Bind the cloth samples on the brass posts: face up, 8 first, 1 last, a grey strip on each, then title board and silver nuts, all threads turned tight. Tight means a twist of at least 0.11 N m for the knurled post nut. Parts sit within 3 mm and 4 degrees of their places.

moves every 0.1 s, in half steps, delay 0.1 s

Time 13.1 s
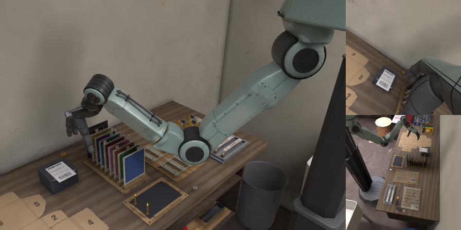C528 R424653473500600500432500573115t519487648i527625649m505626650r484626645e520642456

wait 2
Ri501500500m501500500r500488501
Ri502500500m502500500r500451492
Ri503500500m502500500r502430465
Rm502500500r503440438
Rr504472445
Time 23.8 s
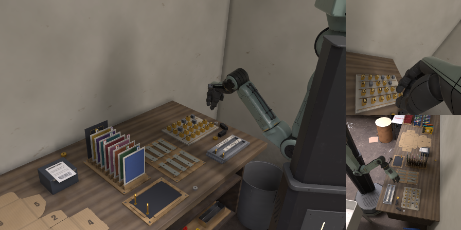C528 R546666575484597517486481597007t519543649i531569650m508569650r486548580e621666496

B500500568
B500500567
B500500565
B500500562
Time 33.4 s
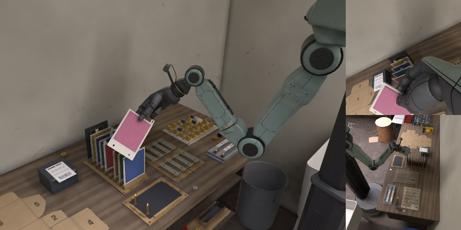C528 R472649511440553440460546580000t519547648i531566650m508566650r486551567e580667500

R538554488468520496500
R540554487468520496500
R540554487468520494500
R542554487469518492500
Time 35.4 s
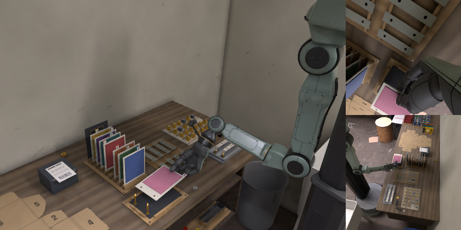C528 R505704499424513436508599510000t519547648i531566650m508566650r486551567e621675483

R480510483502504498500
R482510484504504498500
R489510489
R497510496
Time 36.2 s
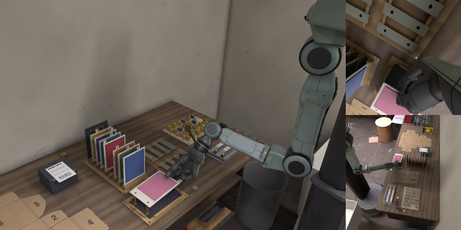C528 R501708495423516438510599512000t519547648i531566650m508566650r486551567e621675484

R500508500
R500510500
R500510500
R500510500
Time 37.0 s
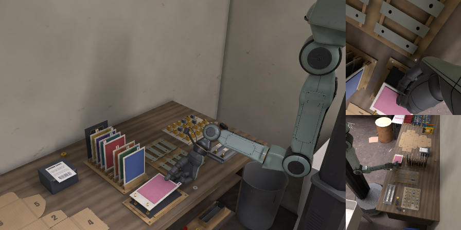C528 R501712495423519439513598515000t519547648i531566650m508566650r486551567e621675484

R497502496512500487500
R497504496511500489500
hold
hold
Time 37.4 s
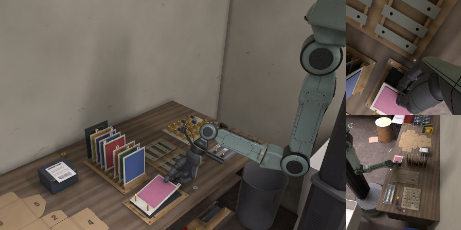C528 R500713494425530441521595523000t519547648i531566650m508566650r486551567e619675485

hold
R498500500504500497500t502514495i498494497m500494497
R498502500511500491500t501505498i499498499m500498499
R496504498518500484500t500499500i500501500m500501500
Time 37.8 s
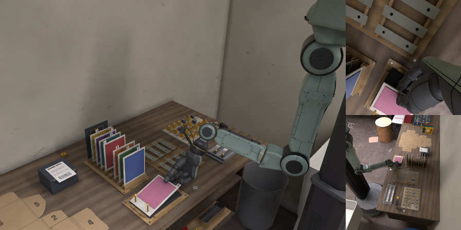C528 R500713494425532442522595524000t519547648i531566650m508566650r486551567e618675486

R497506496523500479500
R497506496527500477500t500499500i500501500m500501500
R498504498527500477500
R505500505527500477500t500497500i500502500m500503500
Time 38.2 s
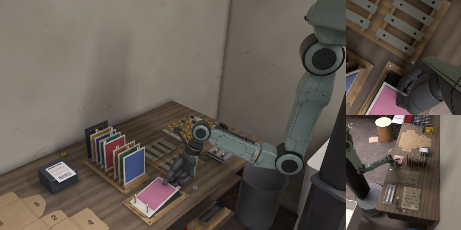C528 R500716494433554450537583541004t519545648i531569650m508568650r486551567e613675487

R512494514525498477500t500493500i500506500m500507500r500499504
R519488523523492481500t500488500i500511500m500510500r500497507
R523484527520486484500t500489500i500511500m500510500r500497508
R525482525518478486500i500506500r500499507
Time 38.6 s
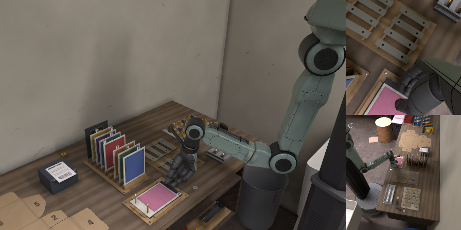C528 R504715498445572459547568557022t519536648i531577650m508576650r486549572e607674488

R526480521515472490500r500500505
R524478521515470492500r500500504
R524480519513470492500
R516484514509476493500
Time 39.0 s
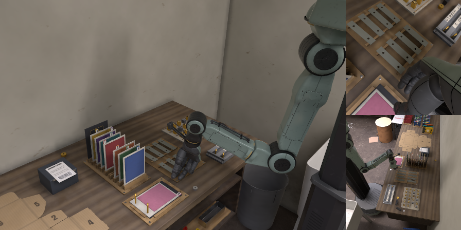C528 R510710503459581458538557573030t519531648i531581650m508581650r486548579e606674488

R511490509507484495500
hold
hold
R500500500
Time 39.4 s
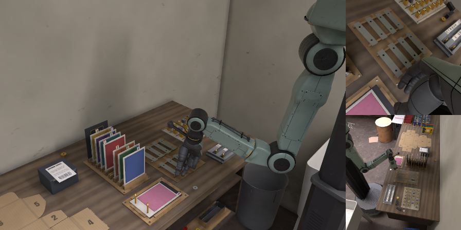C528 R512709504466584458532553579031t519531648i531581650m508581650r486548580e605674488

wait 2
Rt500496501i499506501m500496497
Rt500482503i497521503m499481483
Rt501470502i493534501m499475464
Rt501467499i493535497m500478452
Rt500472496i493523495m501491460
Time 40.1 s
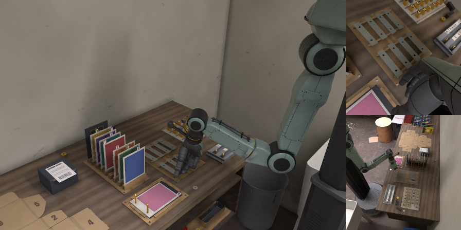C528 R512709504466584458532553579048t519515651i528602653m507562632r486548580e605674488

Ri495511497m501497480
Rt500492498m500499493
Rm500500496
hold
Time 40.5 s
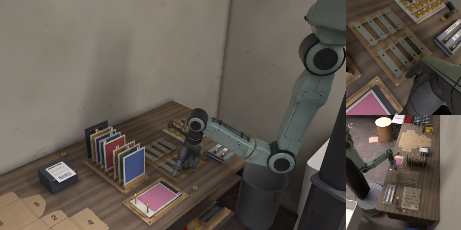C528 R512709504466584458532553579081t519488648i520625648m508552593r486548580e605674488

R500500500500498500500t500506501i500494502
R498500504500492500500t500509501i500490501
R495500507498482500500t500511501i500488501
R490500515496468498500t500511500i500489500
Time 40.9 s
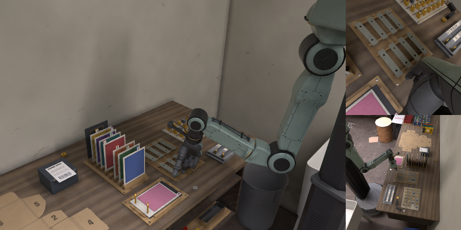C528 R512709504467584457531553579078t520491648i520622649m508553590r486548580e605674488

R485502522494454497500t500511500i500491500
R483504526494448499500t500511500i500490500
R483502526494446499500t500509497i500489494
R485502522494444501500t500510490i500489488
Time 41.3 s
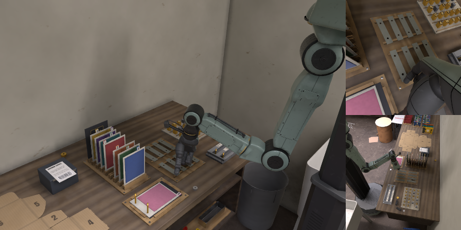C528 R510709508484582446505556583054t520506649i520606650m508553590r486548580e600673491

R485502520494444503500t501511484i501490484
R485502520495444505500i502492486
R485502520495446505500t502506489i502491492
R485502520497446508500t501507494i501491497
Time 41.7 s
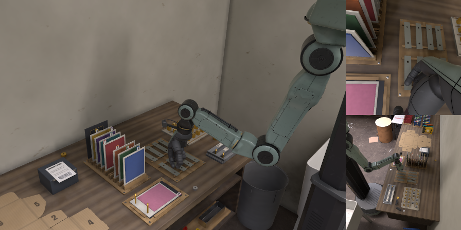C528 R508710512505580440474559576034t521519636i521592636m508553590r486548580e593672496

R486502518497446510500t501505497i501497500
R486502516497446512500t500504499i500497500
R488502515496446514500t500501500i500498500
R490504515498446516500t500501500
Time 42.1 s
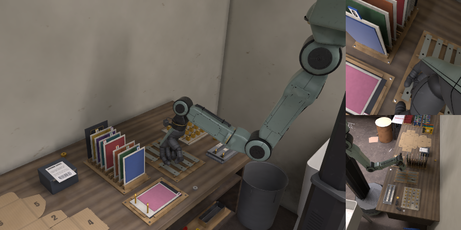C528 R506710517524579443442559556023t522526629i523584631m508553590r486548580e587670500

R488504515498446516500t500504500
R490502513500448518500t501503499i501496499m500500499r500500499
R491502511500448520500t501500500i500499500m501500500r500501500
R493502511500448520500t500502500i500501500m501500500
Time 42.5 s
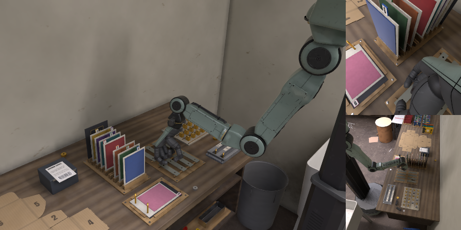C528 R504711520537581455418551526019t522529629i523582631m508552590r486548580e584668504

R495502511501450522500m500500501r500500501
R495502509503450525500i500501500
R495502509503450525500
R497502510503452527500
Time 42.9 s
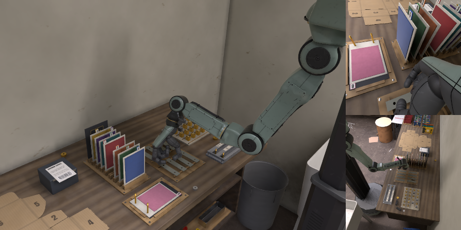C528 R502712524537589473407534487017t522531629i523582630m508552590r486548580e582667506

R497502508505452529500
R499502506507452529500
R501502506507454529500
R501504506506456531500
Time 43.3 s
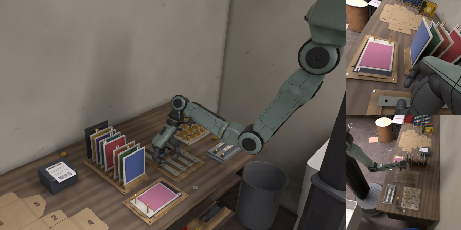C528 R501713526526596487411519457017t522531629i523582630m508552590r486548580e583667507

R502504504508458531500
R504512502507470523500
R502522500503484512500
R502526500501490508500
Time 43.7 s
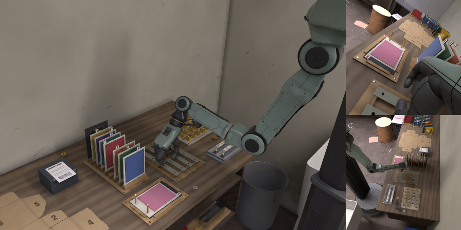C528 R500714527506600498427504432017t522531629i523582630m508552590r486548580e586668506

R500524500501492506500
R500516500502494504500
R502506500
hold
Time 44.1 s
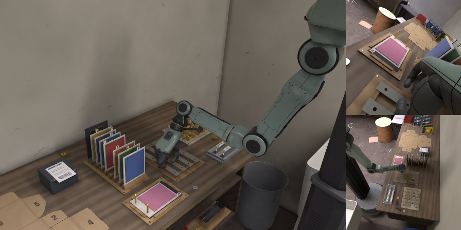C528 R500719528500600500433500426017t522531629i523582630m508552590r486548580e587669506

hold
R500506500
R500514500
R502520500
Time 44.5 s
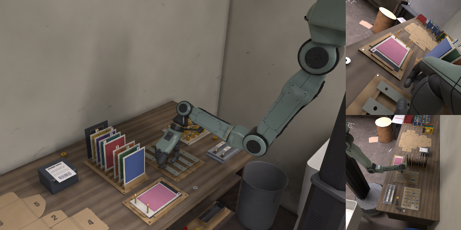C528 R500720528500600500433500426017t522531629i523582630m508552590r486548580e588669506

R502524498500502500500
R502520498
R500514500
R500508500
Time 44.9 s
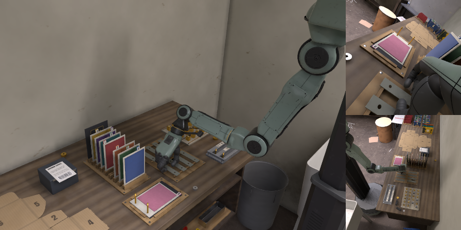C528 R501724527500600500432500426017t522531629i523582630m508552590r486548580e588669505

hold
hold
Rt500503500i500497500
Rt500504500i500495500
hold
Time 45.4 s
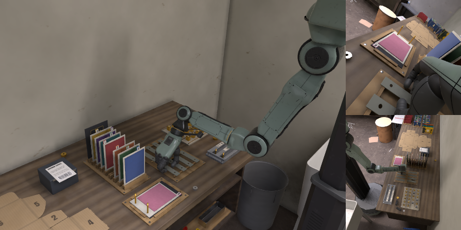C528 R501725527500600500432500426014t522533628i523580630m508552590r486548580e588669505

Rt500503500i500495500
Ri501495500
Ri501495500
Rt500498500i500499500
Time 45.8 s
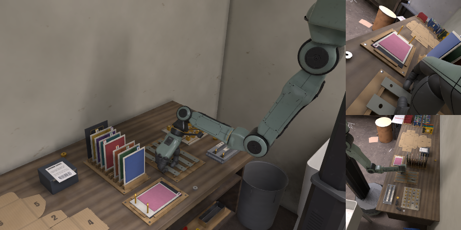C528 R501725527500600500432500426008t522536628i524575631m508552590r486548580e588669505

Rt500500499i500499499m500500499r500500499
Rt500502498i500498498m500500496r500500496
Rt500502499
R500498500t501503500i501496499m500500496r500500496
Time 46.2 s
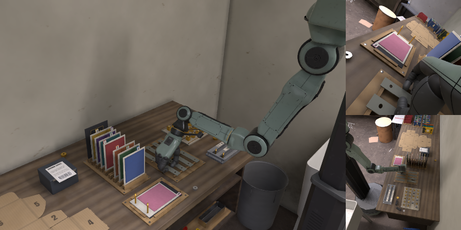C528 R501725527500600500432500426008t522536628i524574630m508552588r486548578e588669505

R500494500m500500496r500500497
R498488498m500500496r500500497
R497482492m500500496r500501497
R493478475
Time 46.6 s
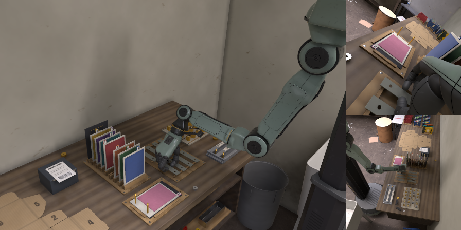C528 R500723527500600500432500426008t523536629i524573631m508553583r486548574e588669505

R484478452502500498500
R474480428
R468480412
R467482405
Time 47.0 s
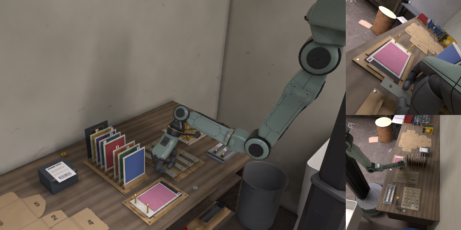C528 R497719518501600501432502426008t523536629i524573631m508553581r486549572e588670502

R467482405500500500500
R467482407
R467480407
R467480407498500502500
